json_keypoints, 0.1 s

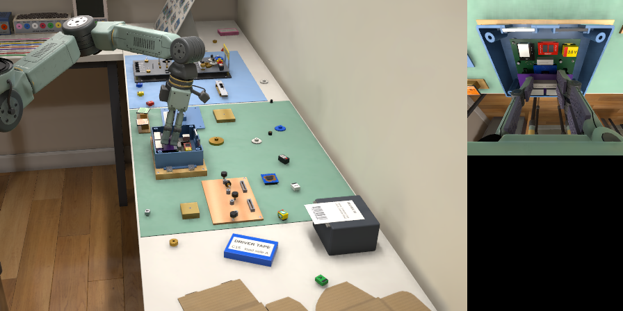R 662 40 859, -22 0 -97, -1 -100 0, 42. Base. Camera 542 -1400 1578, 18 86 -48, 98 -19 2
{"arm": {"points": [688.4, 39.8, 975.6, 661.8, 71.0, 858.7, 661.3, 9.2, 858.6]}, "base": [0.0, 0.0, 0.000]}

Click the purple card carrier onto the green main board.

{"arm": {"points": [688.4, 39.8, 972.6, 661.8, 65.6, 855.7, 661.3, 14.5, 855.6]}, "base": [0.0, -0.1, 0.000]}
